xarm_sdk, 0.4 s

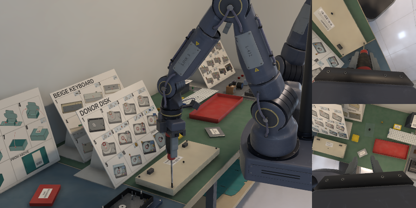R 327 -327 464, 39 5 -92, 15 -99 1, 38. L 362 256 167, 1 0 -100, -70 71 0, 29. Base. Camera -45 1360 754, 36 -87 -34, -93 -37 -2
right.set_servo_cartesian([327.0, -326.9, 463.7, 179.6, -23.1, 8.9])
right.set_gripper_position(296)
left.set_servo_cartesian([362.3, 255.6, 167.5, -179.8, 0.4, -135.6])
left.set_gripper_position(222)
base.move(0.0, 0.0, 0.0)

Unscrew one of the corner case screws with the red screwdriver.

right.set_servo_cartesian([327.1, -326.8, 463.6, 179.6, -23.0, 8.9])
left.set_servo_cartesian([361.1, 256.7, 166.0, -179.8, 0.0, -78.4])
left.set_gripper_position(4)
